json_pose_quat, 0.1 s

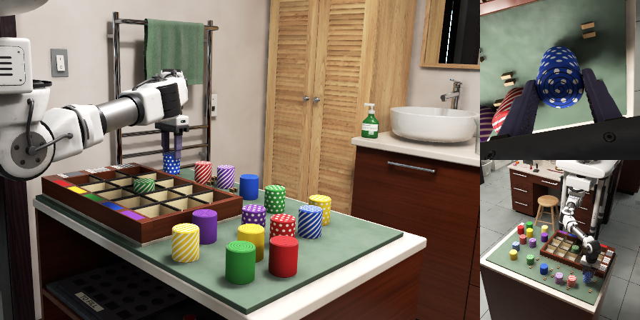R 831 342 96, 0 0 -100, 0 100 0, 47. Base. Camera -63 -834 405, 70 69 -22, 71 -71 3
{"arm": {"position": [0.831, 0.342, 0.096], "rotation": [0.002, 0.001, 1.000, 0.002], "gripper": 0.047}, "base": [0.000, 0.000, 0.000]}

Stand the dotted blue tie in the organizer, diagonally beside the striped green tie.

{"arm": {"position": [0.813, 0.308, 0.131], "gripper": 0.045}}
